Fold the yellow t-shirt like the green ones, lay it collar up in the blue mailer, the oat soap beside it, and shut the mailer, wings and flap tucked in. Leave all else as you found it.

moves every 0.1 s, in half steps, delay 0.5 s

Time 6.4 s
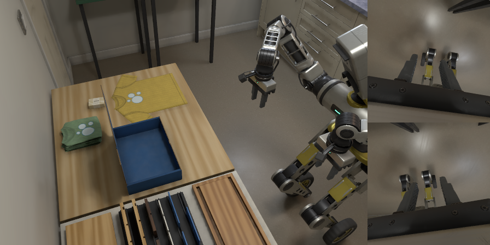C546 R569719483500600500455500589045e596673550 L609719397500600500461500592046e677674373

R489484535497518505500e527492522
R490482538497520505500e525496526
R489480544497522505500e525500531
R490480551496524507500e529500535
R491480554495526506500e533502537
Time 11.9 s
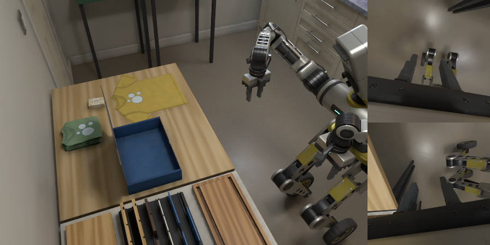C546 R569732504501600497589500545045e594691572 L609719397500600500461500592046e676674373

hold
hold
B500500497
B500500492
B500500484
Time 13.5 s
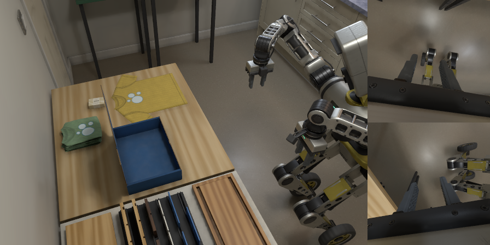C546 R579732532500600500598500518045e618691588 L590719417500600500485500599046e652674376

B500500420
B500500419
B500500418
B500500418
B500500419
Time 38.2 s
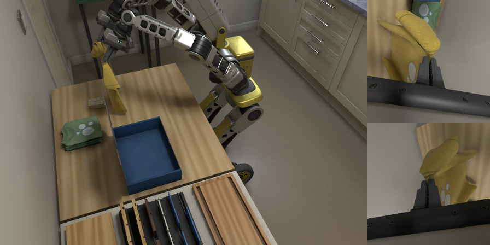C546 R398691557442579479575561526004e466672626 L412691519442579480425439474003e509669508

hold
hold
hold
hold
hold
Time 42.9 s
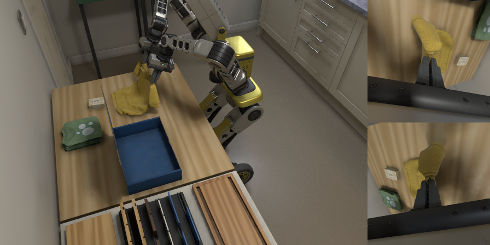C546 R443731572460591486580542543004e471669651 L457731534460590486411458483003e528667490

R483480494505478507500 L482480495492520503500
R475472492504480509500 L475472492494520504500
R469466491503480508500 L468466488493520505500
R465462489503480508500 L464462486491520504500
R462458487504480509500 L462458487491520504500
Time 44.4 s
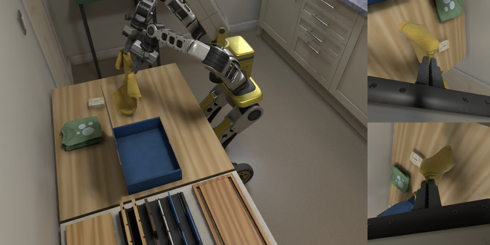C546 R423709565454585473545548575003e466672649 L436709527448585492418452530003e522671489

R462468487508478511500 L462468487486524506500
R463470485509476513500 L462470487487524504500
R463470488509476513500 L463472488485522504500
R468474488510476512500 L468472488485522504500
R470476489510476512500 L471474490487524504500
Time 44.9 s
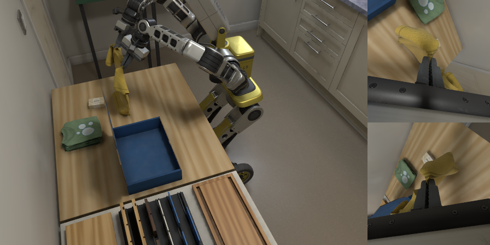C546 R413700561452582469523546586003e464674643 L426700524443582494429454553003e517672491

R473478491509478513500 L473480491487524504500
R479482494507478513500 L479484494484524505500
R485488495507476513500 L485488495484524505500
R490492497508478511500 L491490495487522504500
R496496500507486508500 L496494496492512503500
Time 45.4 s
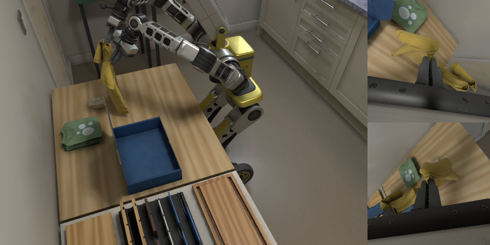C546 R403692557451579464495539592003e462675636 L416692521439579497446461575003e511674494

L499498497
hold
hold
hold
hold
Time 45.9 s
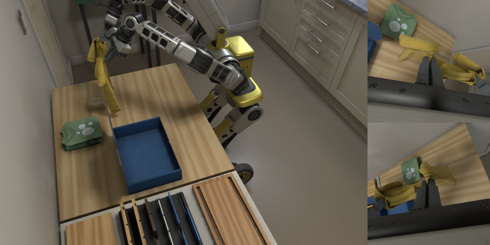C546 R400689555450577460476532592003e461677634 L412689520436577500461468586003e509675495

hold
hold
hold
hold
hold
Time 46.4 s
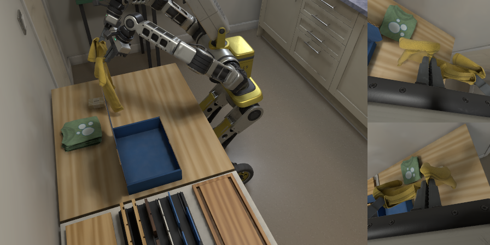C546 R400689555450577460476532592003e461677634 L412689520436577500461468586003e509675495

hold
hold
hold
hold
hold
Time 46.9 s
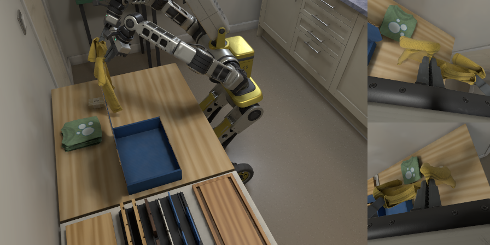C546 R400689555450577460476532592003e461677634 L412689520436577500461468586003e509675495

hold
hold
hold
hold
hold
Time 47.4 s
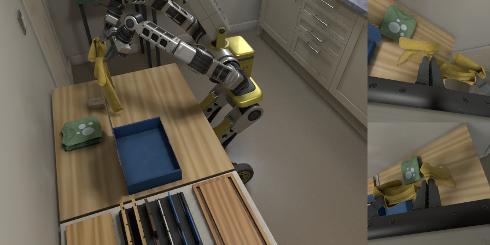C546 R400689555450577460476532592003e461677634 L412689520436577500461468586003e509675495

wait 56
L504502497
R504508504 L507508499
R510518507501502498500 L511516501501500498500
R517528511 L519526503e517498484
R523534512501500498500e503498533 L524536505e524498479
R525534513 L529534506499500497500
R528530512501500498500 L530530506
R531524514502500496500 L532524507500500496500
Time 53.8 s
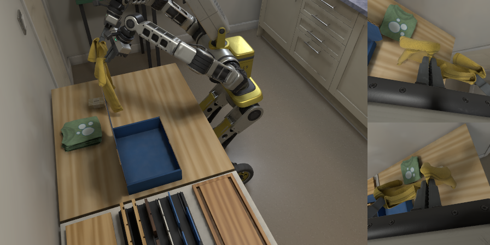C546 R401691555450577460476532592003e460677636 L413690520436577500461468586003e510676493

R535516515503500495500 L536518509501498494500
R538514517504502493500 L541514512503498495500
R542514519504502493500 L546512512503500495500
R549512518503500495500 L549512514501500494500
R551512519503500495500 L551512515501500494500
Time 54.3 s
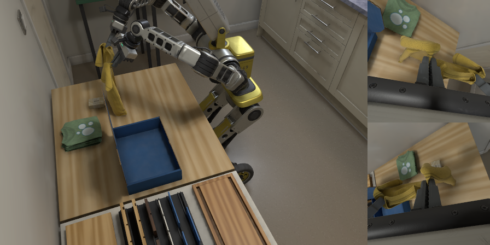C546 R407699558452578460476532592003e461677644 L420699523438578501461468586003e515675488

R550512521503500495500 L553510515501500494500
R548510520503500495500 L551510515501500494500
R546510519504500493500 L549510514501500494500
R545510518504500493500 L546510512502500492500
R539508515503500495500 L539508511502498492500
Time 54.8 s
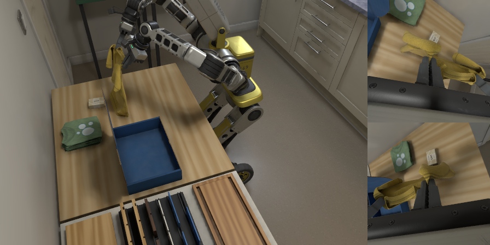C546 R419702562456581462478532592003e463676650 L431702527441581502459468586003e521675485

R531506514503500495500 L533506510501498494500e516492499
R523504512504502493500 L526504506501500494500e513492500
R516504508504502493500 L519504503501500494500
R509504505
hold
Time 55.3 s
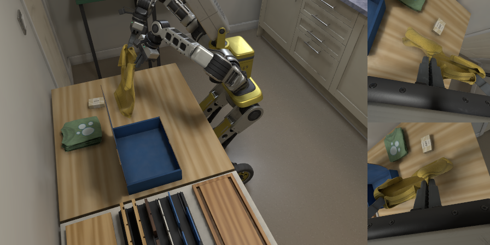C546 R431705566460584463480531593003e466676656 L443705531446584504458469585003e526674482

R503500504502500501500
hold
hold
hold
hold
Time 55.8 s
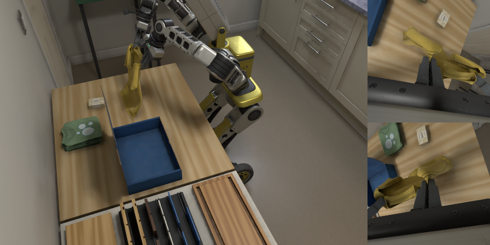C546 R435706568464586465482531593003e466675656 L448705532449586505456470585003e528673482

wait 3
R505502503502500496500 L508500497502500496500
R513502502504500493500 L515500496502500492500
R521500497504500493500 L524502492502500492500
R530500497504500493500e510488494 L533500492502500492500
R540500496504500493500 L540498491501498494500
R545500496504502493500 L546498489501498494500
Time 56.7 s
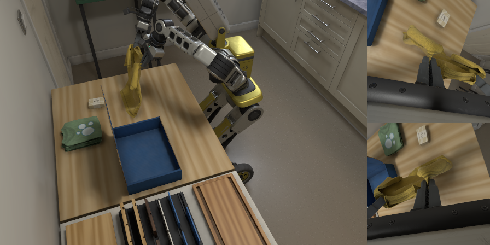C546 R436705568464587465481530593003e466675656 L448705532450587505456470585003e528673482

R548500493504502493500 L551500488502500492500
R551498492504500493500 L553500489502500492500
R554498491504500493500 L556500488500500491500
R553500493504500493500 L556498488500500491500
R550500494504500493500 L551498488502500492500
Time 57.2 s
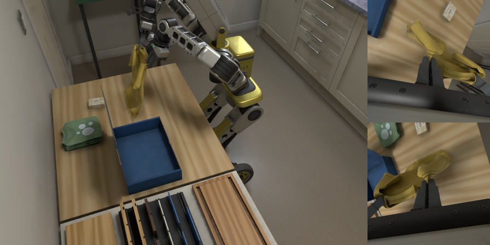C546 R444705566470590467484529594003e468673654 L457705531456589507454471584003e532674479

R547500495504500493500 L548500489503500490500
R541500494505500494500 L543500490502500492500
R536500496506500492500 L538500492502498492500
R527500500505500491500 L528500494500498491500
R517502502504500493500 L518500496500500491500
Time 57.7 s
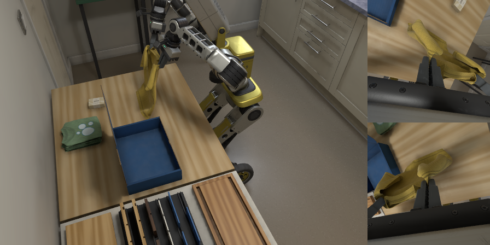C546 R459704563477592469486528595003e470670651 L471704528462592510452472583003e540677474

R508502502 L512500499
R504502502 L505502498e508496502
hold
hold
hold
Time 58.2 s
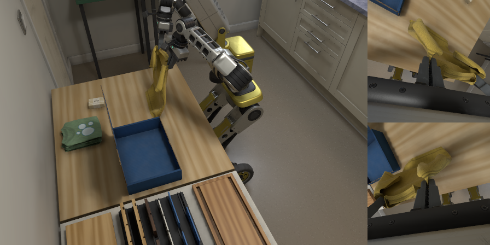C546 R466704562483594471487527595003e471668648 L479704527469594511450473583003e543678472

hold
hold
hold
hold
hold
